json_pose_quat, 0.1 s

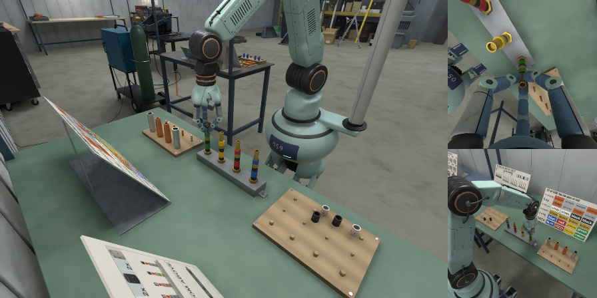R 403 -103 136, 1 0 -100, 47 -88 1, 6, tips 0 -11 146, 11 3 146, -8 7 146. Base. Camera 833 404 496, -59 -58 -56, -71 70 2
{"arm": {"position": [0.403, -0.103, 0.136], "rotation": [0.002, 0.970, 0.241, 0.003], "gripper": 0.006, "thumb": [0.000, -0.011, 0.146], "index": [0.011, 0.003, 0.146], "middle": [-0.008, 0.007, 0.146]}, "base": [0.000, 0.000, 0.000]}

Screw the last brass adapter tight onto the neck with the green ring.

{"arm": {"rotation": [0.002, 0.971, 0.241, 0.003], "thumb": [0.000, -0.013, 0.146], "index": [0.012, 0.004, 0.146], "middle": [-0.010, 0.008, 0.146]}}
